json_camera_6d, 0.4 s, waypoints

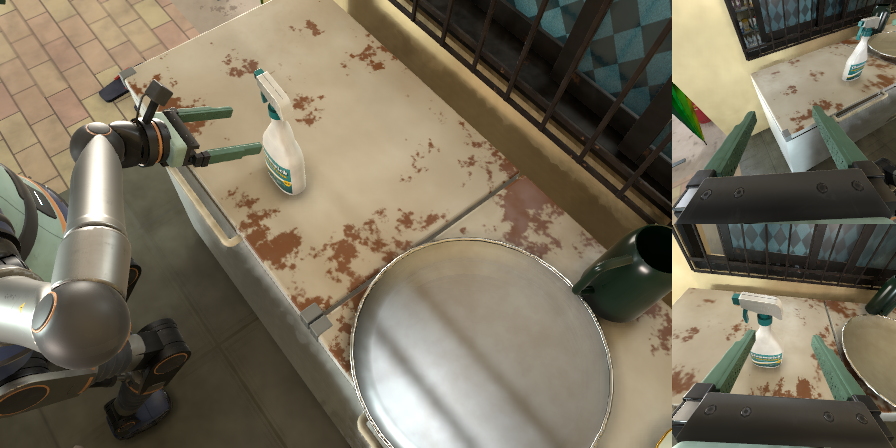R -157 -151 891, 72 -22 66, 58 71 -40, 80. L -630 -454 1030, 88 1 48, 23 87 -43, 80. Camera 981, 0 -48 -88
{"right": {"position": [-0.157, -0.151, 0.891], "rotation": [0.383, -0.670, -0.635, 0.585, 0.709, -0.395], "gripper": 0.080}, "left": {"position": [-0.630, -0.454, 1.030], "rotation": [0.425, -0.491, -0.760, 0.230, 0.871, -0.434], "gripper": 0.080}}

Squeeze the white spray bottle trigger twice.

{"right": {"position": [-0.172, -0.185, 0.939], "rotation": [0.383, -0.667, -0.639, 0.586, 0.710, -0.390], "gripper": 0.080}, "left": {"position": [-0.630, -0.453, 1.031], "rotation": [0.424, -0.491, -0.761, 0.229, 0.871, -0.434], "gripper": 0.080}}
